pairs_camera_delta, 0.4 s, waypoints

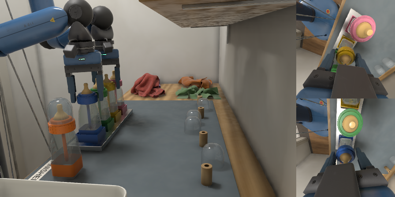R -171 -4 699, 5 97 24, 99 -7 11, 65. L -142 -45 860, 4 97 24, 99 -7 11, 64. Base. Camera 306, -5 -97 -24

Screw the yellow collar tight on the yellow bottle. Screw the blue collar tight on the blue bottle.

R: position x=-1 y=+0 z=+0 rotation rx=-1.5 ry=-32.5 rz=-8.0 | L: position x=+0 y=+0 z=+0 rotation rx=-1.6 ry=-32.3 rz=-8.4 | base forward=+0 left=+0 turn_left=+0.0
